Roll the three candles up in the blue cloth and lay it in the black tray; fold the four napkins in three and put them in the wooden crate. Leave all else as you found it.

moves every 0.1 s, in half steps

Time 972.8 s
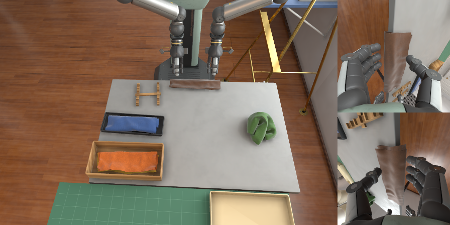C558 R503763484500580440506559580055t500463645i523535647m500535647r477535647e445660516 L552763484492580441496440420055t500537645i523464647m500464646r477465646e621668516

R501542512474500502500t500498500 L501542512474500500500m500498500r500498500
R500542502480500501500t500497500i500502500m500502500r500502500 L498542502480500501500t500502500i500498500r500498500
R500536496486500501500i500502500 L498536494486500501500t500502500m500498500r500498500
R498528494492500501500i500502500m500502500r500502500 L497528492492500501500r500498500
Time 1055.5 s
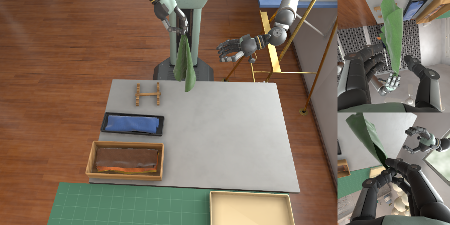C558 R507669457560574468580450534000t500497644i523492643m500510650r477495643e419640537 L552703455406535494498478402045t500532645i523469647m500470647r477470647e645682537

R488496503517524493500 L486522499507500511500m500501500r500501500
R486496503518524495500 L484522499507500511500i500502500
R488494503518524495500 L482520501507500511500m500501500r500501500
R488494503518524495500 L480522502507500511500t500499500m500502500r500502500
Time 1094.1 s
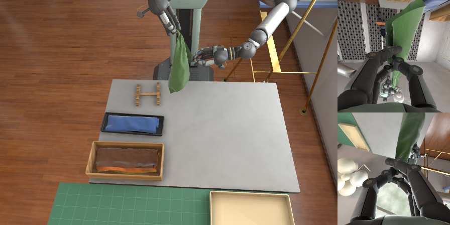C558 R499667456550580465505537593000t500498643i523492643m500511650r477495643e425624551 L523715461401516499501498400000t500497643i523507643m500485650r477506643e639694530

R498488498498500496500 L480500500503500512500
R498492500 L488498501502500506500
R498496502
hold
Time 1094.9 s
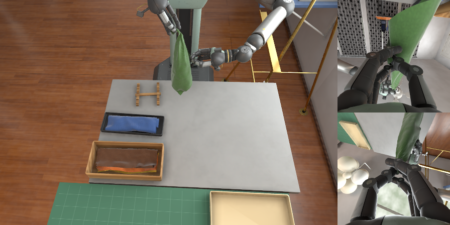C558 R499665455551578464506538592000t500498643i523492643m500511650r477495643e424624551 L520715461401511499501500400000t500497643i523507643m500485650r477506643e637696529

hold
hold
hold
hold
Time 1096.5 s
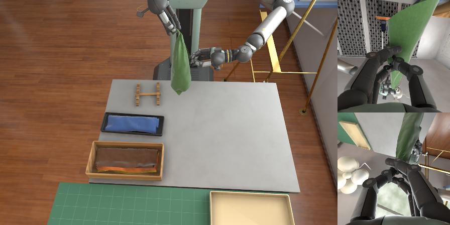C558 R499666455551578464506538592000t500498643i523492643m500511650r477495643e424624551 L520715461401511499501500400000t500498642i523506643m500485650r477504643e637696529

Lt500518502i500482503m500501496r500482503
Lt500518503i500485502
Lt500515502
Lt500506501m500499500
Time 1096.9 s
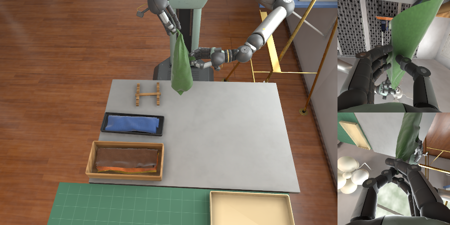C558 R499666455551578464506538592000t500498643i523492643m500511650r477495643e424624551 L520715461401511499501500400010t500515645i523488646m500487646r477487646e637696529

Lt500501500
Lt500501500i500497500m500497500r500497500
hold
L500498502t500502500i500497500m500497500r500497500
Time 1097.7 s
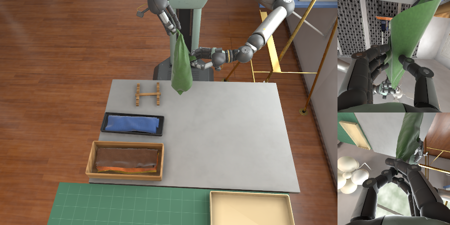C558 R499666455551578464506538592000t500498643i523492643m500511650r477495643e424624551 L521715461401511499501500400020t500520645i523482646m500482646r477482646e637697529

L516504499t500504500i500496500m500496500r500496500
L520504496t500502500i500498500m500498500
L524508494t500505500i500495500m500496500r500496500
L528508494t500502500i500498500m500498500r500498500
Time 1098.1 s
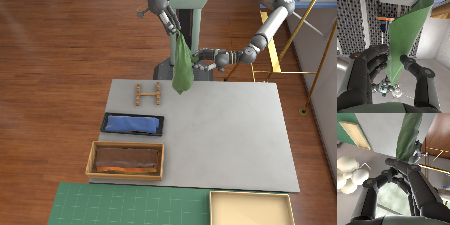C558 R499666455551578464506538592000t500498643i523492643m500511650r477495643e424624551 L526717459401511499501500400028t500523645i523478646m500478646r477478646e638697530

L530510494t500503500i500497500m500497500r500497500
L531510491t500502500
L532510493
L532508493
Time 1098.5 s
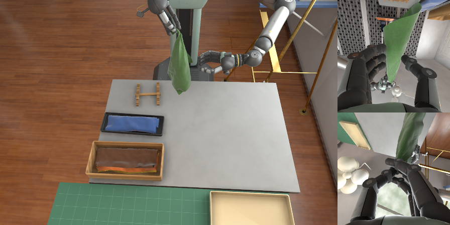C558 R499666455551578464506538592000t500498643i523492643m500511650r477495643e424624551 L533719457401511499501500400033t500526645i523475646m500475646r477475646e640697532

L526508494
L520506496
L514504497
L508502499
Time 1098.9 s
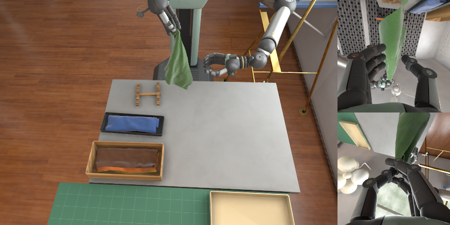C558 R499666455551579464506538592000t500498643i523492643m500511650r477495643e424624551 L538721456401511499501500400033t500526645i523475646m500475646r477475646e641697533

hold
hold
hold
hold
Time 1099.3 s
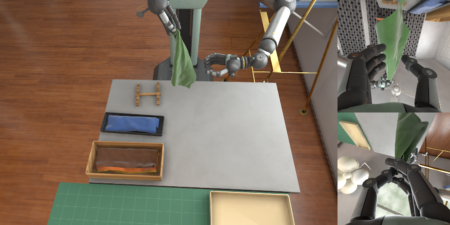C558 R499666455551579464506538592000t500498643i523492643m500511650r477495643e424624551 L538721456401511499501500400033t500526645i523475646m500475646r477475646e641697533

hold
hold
hold
hold
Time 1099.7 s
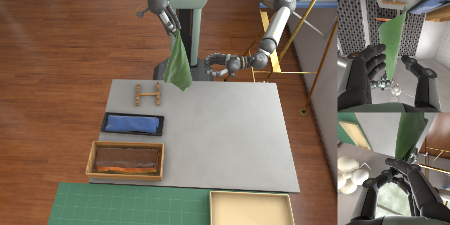C558 R499666455551579464506538592000t500498643i523492643m500511650r477495643e424624551 L538721456401511499501500400033t500526645i523475646m500475646r477475646e641697533

hold
hold
hold
hold
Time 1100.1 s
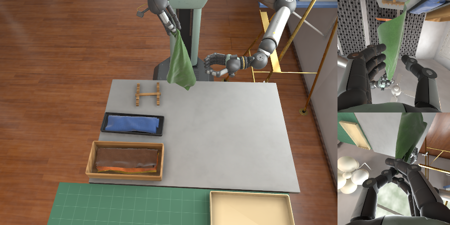C558 R499666455551579464506538592000t500498643i523492643m500511650r477495643e424624551 L538721455401511499501500400033t500526645i523475646m500475646r477475646e641697533

hold
hold
hold
hold
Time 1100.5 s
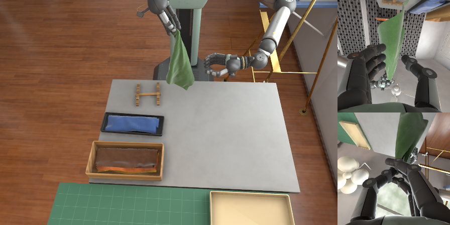C558 R499666455551579464506538592000t500498643i523492643m500511650r477495643e424624551 L538721456401511499501500400033t500526645i523475646m500475646r477475646e641697533

hold
hold
hold
hold
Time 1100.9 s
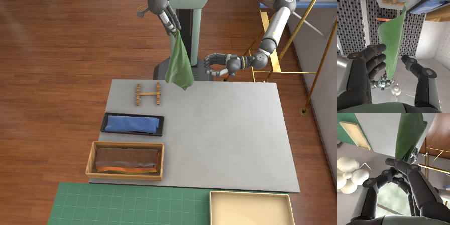C558 R499666455551579464506538592000t500498643i523492643m500511650r477495643e424624551 L538721455401511499501500400033t500526645i523475646m500475646r477475646e641697533

hold
hold
hold
hold
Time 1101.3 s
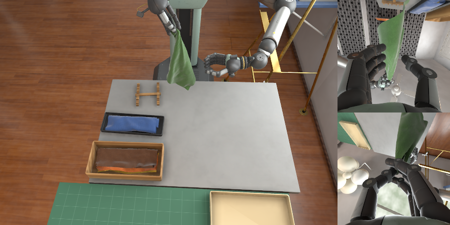C558 R499666455551579464506538592000t500498643i523492643m500511650r477495643e424624551 L538721456401511499501500400033t500526645i523475646m500475646r477475646e641697533

hold
hold
hold
hold
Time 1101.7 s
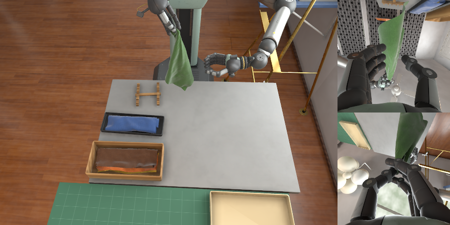C558 R499666455551579464506538592000t500498643i523492643m500511650r477495643e424624551 L538721455401511499501500400033t500526645i523475646m500475646r477475646e641697533

hold
hold
hold
hold
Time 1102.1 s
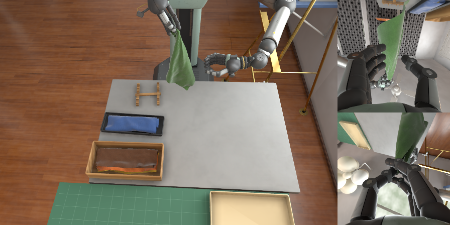C558 R499666455551579464506538592000t500498643i523492643m500511650r477495643e424624551 L538721455401511499501500400033t500526645i523475646m500475646r477475646e641697533

hold
hold
hold
hold
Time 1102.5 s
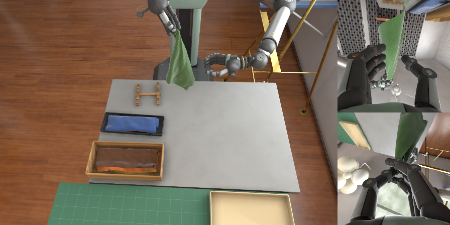C558 R499666455551579464506538592000t500498643i523492643m500511650r477495643e424624551 L538721455401511499501500400033t500526645i523475646m500475646r477475646e641697533

hold
hold
hold
hold
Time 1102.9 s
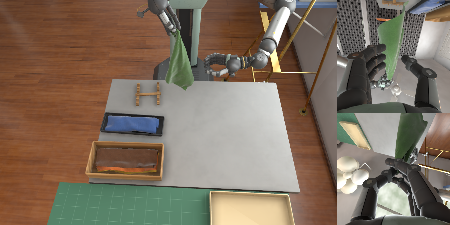C558 R499666455551579464506538592000t500498643i523492643m500511650r477495643e424624551 L538721455401511499501500400033t500526645i523475646m500475646r477475646e641697533

hold
hold
hold
hold
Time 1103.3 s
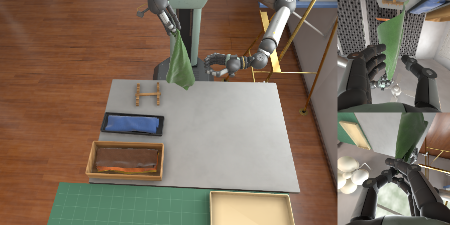C558 R499666455551579464506538592000t500498643i523492643m500511650r477495643e424624551 L538721456401511499501500400033t500526645i523475646m500475646r477475646e641697533

hold
hold
hold
hold
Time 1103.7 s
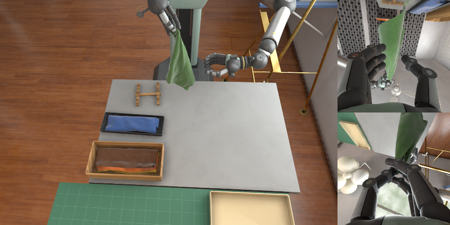C558 R499666455551579464506538592000t500498643i523492643m500511650r477495643e424624551 L538721455401511499501500400033t500526645i523475646m500475646r477475646e641697533

hold
hold
hold
hold
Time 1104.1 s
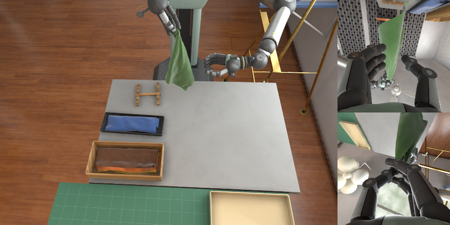C558 R499666455551579464506538592000t500498643i523492643m500511650r477495643e424624551 L538721455401511499501500400033t500526645i523475646m500475646r477475646e641697533

hold
hold
hold
hold
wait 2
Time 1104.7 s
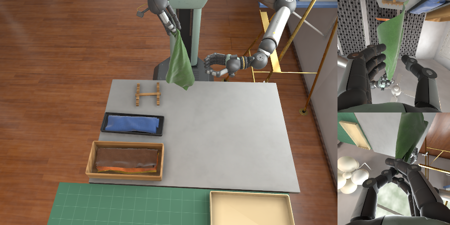C558 R499666455551579464506538592000t500498643i523492643m500511650r477495643e424624551 L538721455401511499501500400033t500526645i523475646m500475646r477475646e641697533

hold
hold
hold
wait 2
R498498502498494502500
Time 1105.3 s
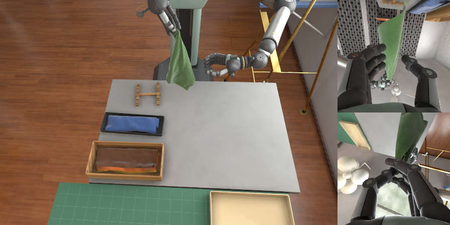C558 R499666455551579464506538592000t500498643i523492643m500511650r477495643e424624551 L538721455401511499501500400033t500526645i523475646m500475646r477475646e641697533

R498498502494490504500
R498498502490486505500
R498498502489482507500
R496498502487480509500
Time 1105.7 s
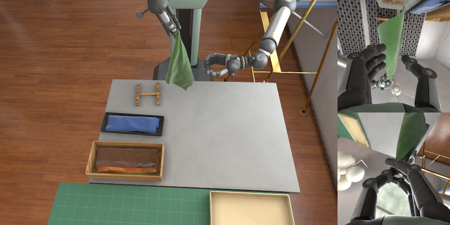C558 R499666455551579465495543590000t500498643i523492643m500511650r477495643e425623551 L538721455401511499501500400033t500526645i523475646m500475646r477475646e641697533

R498498502485478509500
R498498502483476509500
R498496500483474509500
R498498500485476511500
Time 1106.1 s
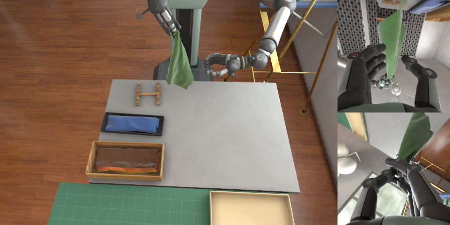C558 R498665454551578465476553581000t500498643i523492643m500511650r477495643e425622552 L538721456401511499501500400033t500526645i523475646m500475646r477475646e641697533

R498498500485476511500
R498498502483476509500
R496498502483476509500
R496498502483476509500
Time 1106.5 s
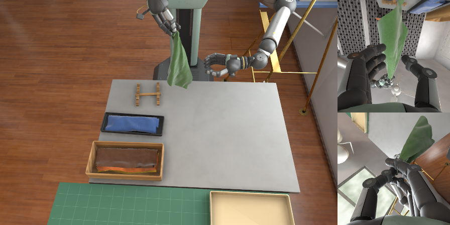C558 R499665454551578464460559570000t500498643i523492643m500511650r477495643e426621553 L538721455401511499501500400033t500526645i523475646m500475646r477475646e641697533

R498498502485476509500e501506490
R498498502485476509500
R498498500483476511500e501506492
R498498500483476511500
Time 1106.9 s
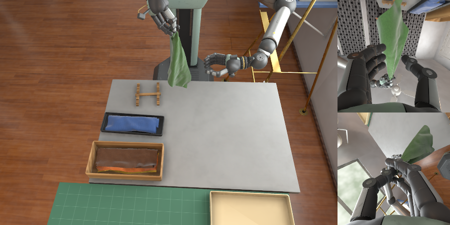C558 R498665454552578464442563552000t500498643i523492643m500511650r477495643e426622552 L538721455401511499501500400033t500526645i523475646m500475646r477475646e641697533

R498498502483476509500
R498498502483478509500e499504492
R496498502485478509500
R496498502485476509500
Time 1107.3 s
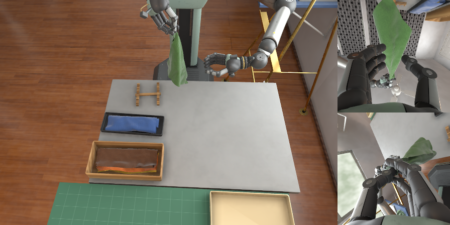C558 R498665453552577464429563532000t500498643i523492643m500511650r477495643e425622552 L538721456401511499501500400033t500526645i523475646m500475646r477475646e641697533

R496498502483476511500e502502496
R498498502483476511500
R498498502483476509500
R498498500483476509500
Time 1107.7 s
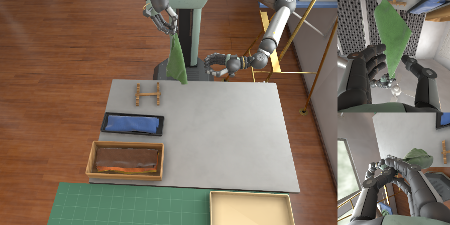C558 R498665453552577463420559511000t500498643i523492643m500511650r477495643e425622553 L538721455401511499501500400033t500526645i523475646m500475646r477475646e641697533

R496498502483476511500
R496500502483476511500e501506492
R498500502483478509500
R498500500485478509500
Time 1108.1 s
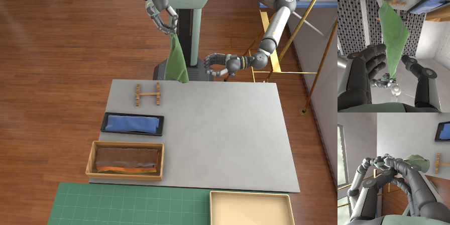C558 R498665453553577463416553491000t500498643i523492643m500511650r477495643e425622553 L538721456401511499501500400033t500526645i523475646m500475646r477475646e641698533

R496498502485476511500e504502494
R496498504483476511500
R496498502483476509500e497508492
R496498502483476509500
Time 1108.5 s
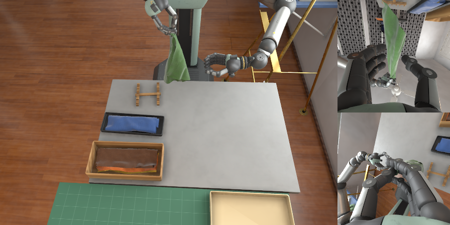C558 R498665453553576463416543468000t500498643i523492643m500511650r477495643e424622553 L538721456401511499501500400033t500526645i523475646m500475646r477475646e641698533

R496500500483478511500
R498498502483478511500e502502494
R498498502483476511500
R496500500483476509500
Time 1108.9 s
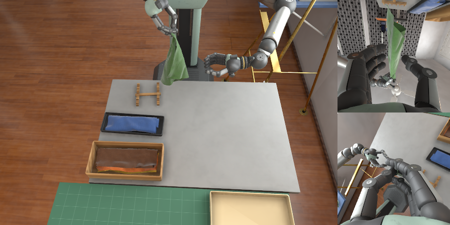C558 R497665453553576462420530448000t500498643i523492643m500511650r477495643e424623553 L538721456401511499501500400033t500526645i523475646m500475646r477475646e641697533

R496500502483478509500
R496498502483478511500
R496498502483476511500
R498498502485478509500
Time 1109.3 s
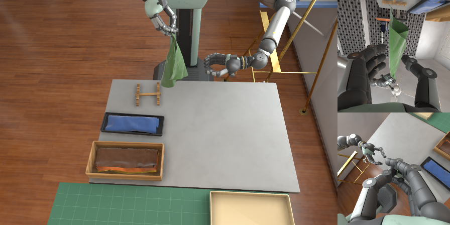C558 R497665452553576462428516432000t500498643i523492643m500511650r477495643e424622554 L538721456401511499501500400033t500526645i523475646m500475646r477475646e641697533

R496500500487482509500
R496498502491486507500
R498498502492490505500
R498498502496494502500
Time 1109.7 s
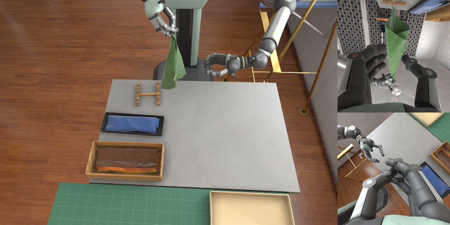C558 R497666452553575462436507424000t500498643i523492643m500511650r477495643e425621554 L538721455401511499501500400033t500526645i523475646m500475646r477475646e641697533

hold
hold
hold
hold
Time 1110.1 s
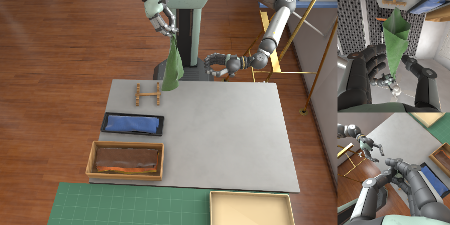C558 R497666452553576462437506423000t500498643i523492643m500511650r477495643e425621554 L538721455401511499501500400033t500526645i523475646m500475646r477475646e641697533

hold
hold
hold
hold
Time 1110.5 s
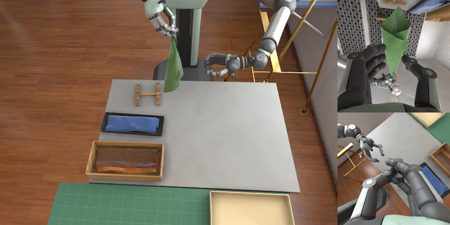C558 R497666452553576462437506423000t500498643i523492643m500511650r477495643e425621554 L538721456401511499501500400033t500526645i523475646m500475646r477475646e641697533

hold
hold
hold
hold
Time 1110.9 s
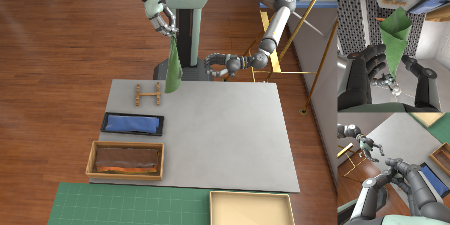C558 R497666452553576462437506423000t500498643i523492643m500511650r477495643e425621554 L538721455401511499501500400033t500526645i523475646m500475646r477475646e641697533

hold
hold
hold
hold
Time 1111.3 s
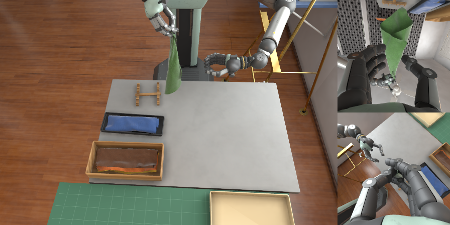C558 R497666452553576462437506423000t500498643i523492643m500511650r477495643e425621554 L538721455401511499501500400033t500526645i523475646m500475646r477475646e641697533

hold
hold
hold
R498498504498496500500
R496498504496490498500
